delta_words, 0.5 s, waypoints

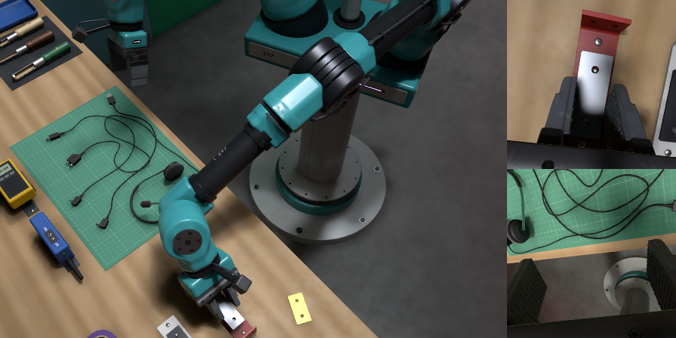R -281 887 854, -8 90 -43, -58 31 75, 94. L -57 1003 360, 34 85 -40, -75 -1 -66, 29. Camera 1039, 0 83 56, 100 0 0

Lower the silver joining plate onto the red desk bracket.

L left 1 down 5 close 29
